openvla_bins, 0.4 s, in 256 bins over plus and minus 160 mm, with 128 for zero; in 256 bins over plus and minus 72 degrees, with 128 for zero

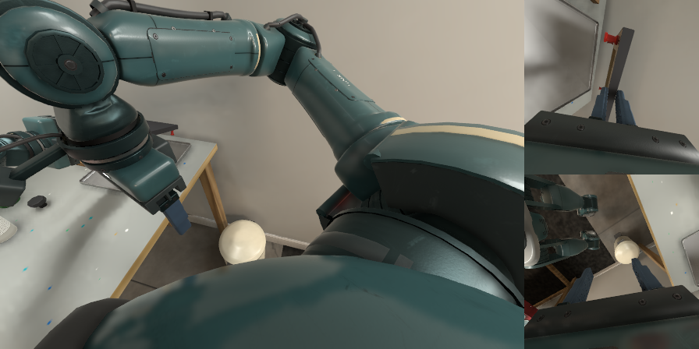R -150 58 281, -1 69 73, -84 -40 37, 70. L -456 -112 505, 21 -40 89, 10 -90 -43, 15. Base. Head -42 47. Camera 467, 0 -68 -73

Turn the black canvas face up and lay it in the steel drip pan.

128 128 128 128 128 128 162 129 160 164 128 128 128 27 128 128 128 128 128
